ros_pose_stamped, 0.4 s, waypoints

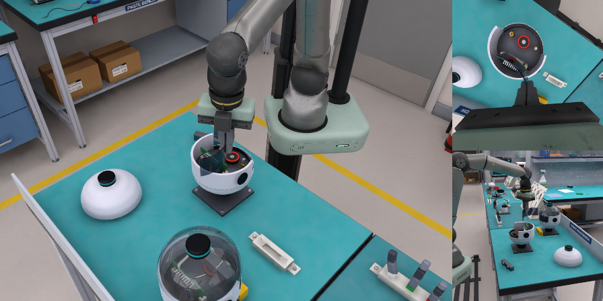R 422 -287 228, 0 0 -100, 28 96 0, 3. Base. Camera 1065 -337 799, -74 6 -67, 8 100 0
pose: {position: {x: 0.4222, y: -0.2866, z: 0.2280}, orientation: {x: 0.142, y: 0.990, z: -0.001, w: 0.002}}
gripper: {position: 0.0027}
base: {forward: 0.0000, left: 0.0000, turn_left: 0.000}

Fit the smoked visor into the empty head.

pose: {position: {x: 0.3704, y: -0.2612, z: 0.2222}, orientation: {x: -0.077, y: 0.997, z: -0.002, w: 0.000}}
gripper: {position: 0.0003}
